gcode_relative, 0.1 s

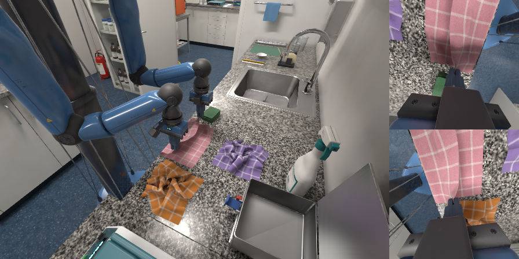R 365 -14 71, 0 -1 -100, 100 -7 0, 2. L 384 219 71, 0 0 -100, -100 8 0, 3. Base. Camera 614 -431 580, -28 70 -66, 93 38 1

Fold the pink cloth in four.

T1 G91 G1 X-1.5 Y0.2 Z-9.6 A0.0 B0.0 C0.0 S4.4
T2 G91 G1 X-1.4 Y0.7 Z-14.1 A0.0 B0.0 C0.0 S5.6
